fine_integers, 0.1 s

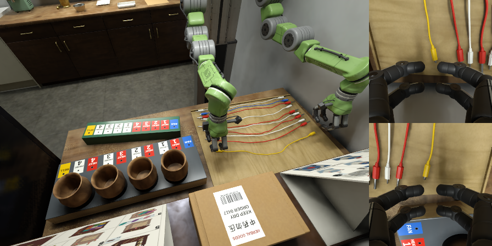R 676 -247 944, 5 0 -100, 100 0 5, 16, tips 18 -16 130, 18 16 130, -18 16 130, -18 -16 130. L 678 243 943, 5 0 -100, -100 0 -5, 17, tips 18 17 131, 18 -16 130, -18 -16 130, -18 16 130. Base. Camera 1063 -422 1544, -66 10 -75, 19 98 -4
67564,-24687,94428,21984,21983,506,1643,1842,-1622,13047,1842,1621,13045,-1842,1626,13048,-1842,-1586,13040,67774,24263,94315,-21902,21951,-536,1665,1842,1672,13085,1842,-1593,13048,-1842,-1650,13047,-1842,1583,13040,0,0,0

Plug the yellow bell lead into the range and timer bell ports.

67602,-23409,93240,22685,21340,377,1610,1842,-1640,13011,1842,1578,13048,-1842,1667,13047,-1842,-1574,13047,67787,23353,93131,-22608,21316,-418,1716,1842,1666,13085,1842,-1697,13056,-1842,-1674,13060,-1842,1609,13088,-4,-12,1
